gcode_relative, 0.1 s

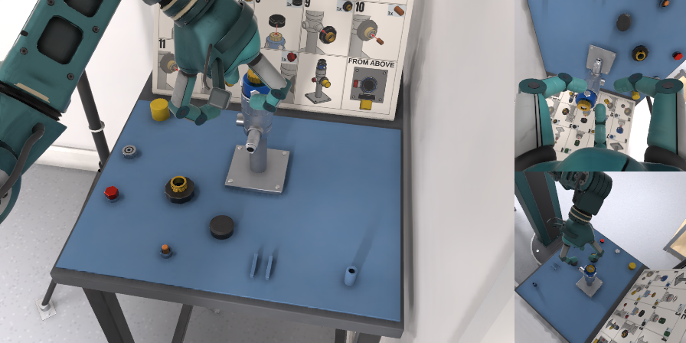R 505 -210 178, 24 -10 -97, 20 98 -5, 43, tips 0 -30 136, 26 15 136, -26 15 136. Base. Camera 14 -358 613, 65 16 -74, 23 -97 -1

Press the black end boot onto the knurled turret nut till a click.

G91 G1 X-15.4 Y1.6 Z-19.1 A1.2 B2.6 C-1.6 S43.0
